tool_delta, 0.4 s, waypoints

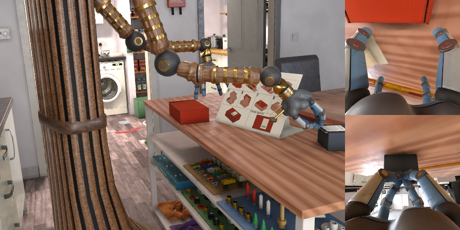R 559 420 1419, 69 72 4, 51 -52 68, 0, tips 0 -7 174, 9 2 175, -4 12 176, -14 3 173. L 211 401 2083, 12 96 -27, -85 24 48, 195, tips 0 110 179, 110 0 179, 0 -110 179, -110 0 179. Base. Camera 512, -1 24 97, 100 5 0

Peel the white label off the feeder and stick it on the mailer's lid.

R492509484502502500500t500522483i465498470m503465471r530497477 L500500500t500500500i499500501m500500500r500500500 B500500500
